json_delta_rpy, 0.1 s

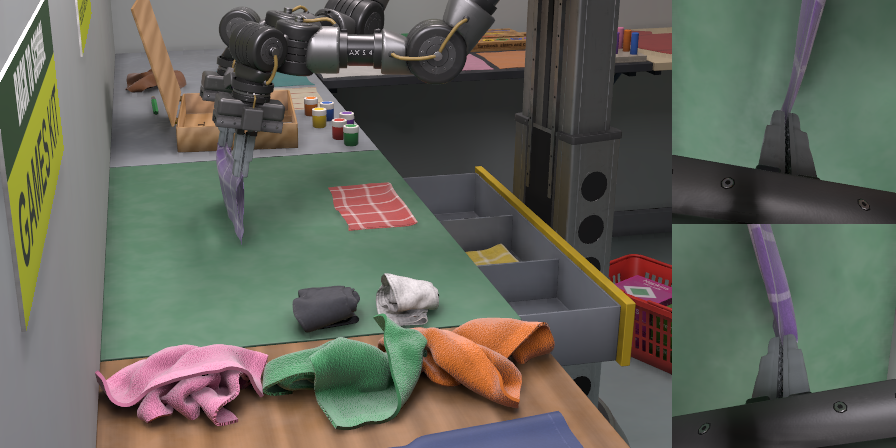R 577 -84 927, 18 -2 -98, 97 -14 18, 2. L 609 110 928, 18 -2 -98, -97 14 -18, 2. Base. Camera 1090 1719 1437, -35 -87 -34, -92 38 -1

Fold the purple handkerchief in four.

{"right": {"position": {"x": -6.5, "y": 1.6, "z": -5.0}, "rotation": {"roll": -0.1, "pitch": -0.5, "yaw": 0.1}, "grip": 0.00}, "left": {"position": {"x": -6.4, "y": 0.9, "z": -5.2}, "rotation": {"roll": -0.1, "pitch": -0.8, "yaw": 0.0}, "grip": 0.00}}
